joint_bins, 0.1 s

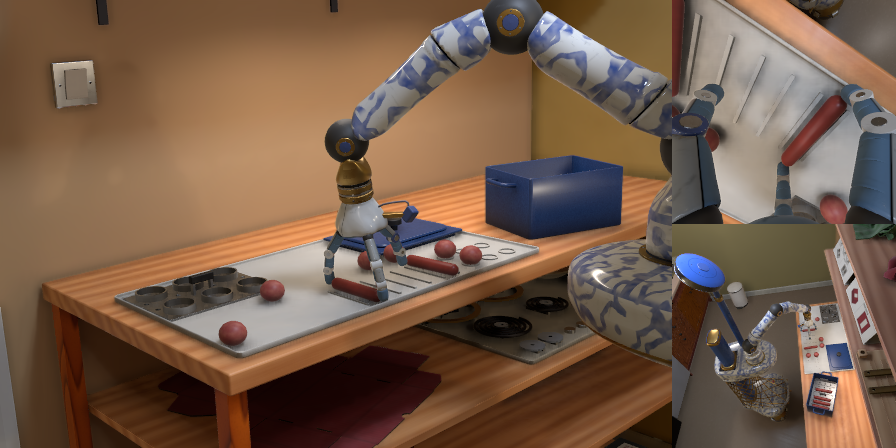R joints -30 49 4 81 -14 56 -48, 521 253 32, 0 -18 -98, 1 98 -18, 139, tips 0 -80 147, 67 37 147, -67 37 147. Torso joints 580. Base. Camera -552 1283 505, 72 -64 -25, -67 -74 -4

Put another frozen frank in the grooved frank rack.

128 128 128 128 128 128 128 215 128 128 128 128 128 128 128 128 128 128 128 128 128
